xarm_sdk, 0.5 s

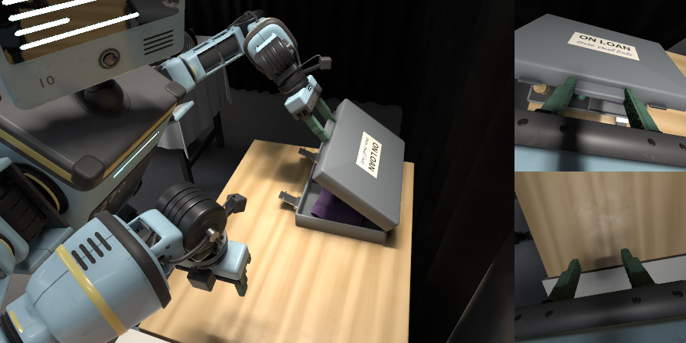R 456 -192 138, 0 19 -98, 100 1 0, 61. L 550 247 193, 62 -1 -79, -1 -100 0, 70. Base. Camera 661 -493 667, -30 72 -63, 94 33 -7
right.set_servo_cartesian([456.3, -192.0, 138.0, -179.9, -10.7, 90.6])
right.set_gripper_position(468)
left.set_servo_cartesian([549.6, 247.5, 193.2, 179.9, -38.2, -0.4])
left.set_gripper_position(541)
base.move(0.0, 0.0, 0.0)

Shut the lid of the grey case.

right.set_servo_cartesian([456.2, -191.8, 138.0, -180.0, -10.6, 90.7])
left.set_servo_cartesian([502.0, 248.0, 99.0, 179.6, -33.2, 0.0])
left.set_gripper_position(512)
base.move(0.0, 0.1, 0.0)
